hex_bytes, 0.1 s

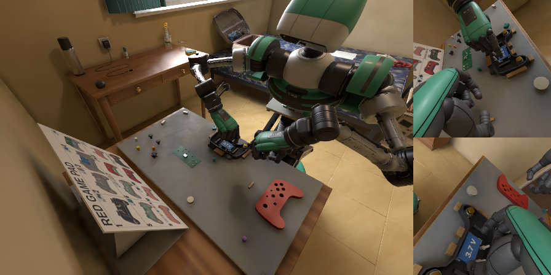R 77 506 551, 0 100 -1, 73 0 -69, 34, tips 15 13 124, 14 79 125, 6 45 65, -10 41 58, -22 42 52. L 176 447 395, 0 100 0, 84 0 -54, 11, tips 18 -29 107, 18 -65 108, 7 -44 74, -10 -40 66, -21 -39 59. Base. Camera 564, -1 67 74, 100 2 0

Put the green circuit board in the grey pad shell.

7FD7FF7F8800800800A798008008008008008008008058158008008007FF7FE80F800800800800800800E20800800800800800800800800800800800800800800800800800800
